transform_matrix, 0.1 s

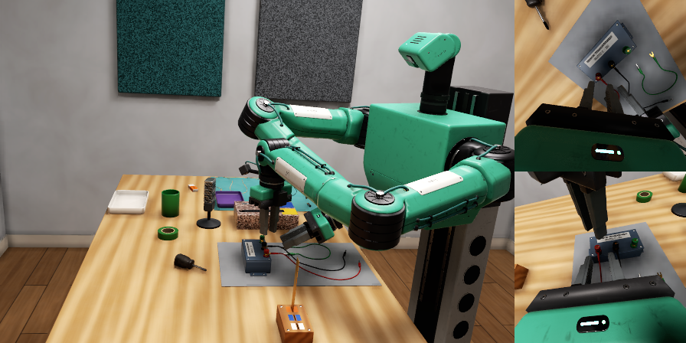R 465 -29 82, 82 -27 -50, -31 -95 0, 30. L 514 -45 118, 0 1 -100, -95 -30 -1, 23. Base. Camera 1075 1044 639, -41 -87 -29, -91 41 6
right matrix: 0.478 -0.310 0.822 0.465 -0.153 -0.951 -0.270 -0.029 0.865 0.003 -0.502 0.082; gripper: 0.030
left matrix: 0.301 -0.954 0.004 0.514 -0.954 -0.301 0.005 -0.045 -0.004 -0.006 -1.000 0.118; gripper: 0.023
base: 0.000 0.000 0.000

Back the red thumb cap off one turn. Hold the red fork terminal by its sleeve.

right matrix: 0.477 -0.310 0.822 0.471 -0.153 -0.951 -0.270 -0.029 0.866 0.003 -0.501 0.071; gripper: 0.019
left matrix: 0.326 -0.945 0.003 0.514 -0.945 -0.326 0.005 -0.042 -0.004 -0.005 -1.000 0.105; gripper: 0.020
